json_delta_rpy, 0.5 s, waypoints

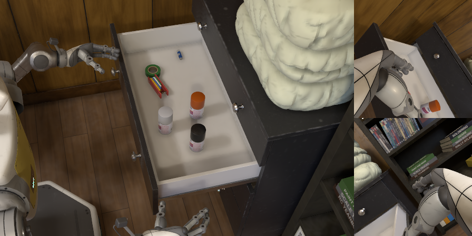R 506 -197 221, 56 77 -29, 82 -55 13, 104, tips 9 -10 133, 25 112 135, 7 113 135, -11 113 131. L 406 428 197, 81 -57 -13, -53 -82 22, 104, tips 9 10 133, 25 -112 135, 7 -113 135, -11 -113 131. Camera 310 -728 1335, 18 59 -79, 97 -25 3

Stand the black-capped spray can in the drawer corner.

{"right": {"position": {"x": -0.5, "y": -0.2, "z": 53.8}}, "left": {"position": {"x": -0.6, "y": -0.5, "z": 53.8}}}
